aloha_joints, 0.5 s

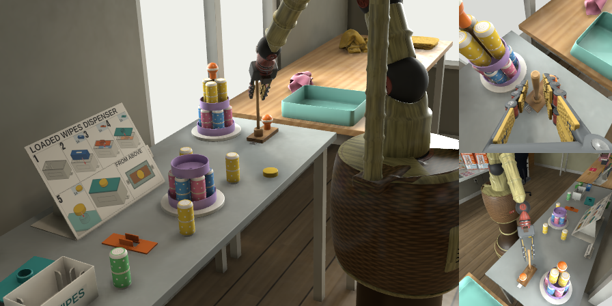R joints 12 25 40 73 104 -10 88, 803 -206 188, 57 -29 -77, -46 -89 0, 31. Torso joints 281. Camera -828 1301 901, 71 -59 -39, -65 -75 -5
[0.201, 0.443, 0.705, 1.271, 1.813, -0.180, 1.535, 0.23, 0.281]

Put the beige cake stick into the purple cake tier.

[0.201, 0.441, 0.710, 1.266, 1.810, -0.181, 1.538, 0.05, 0.281]
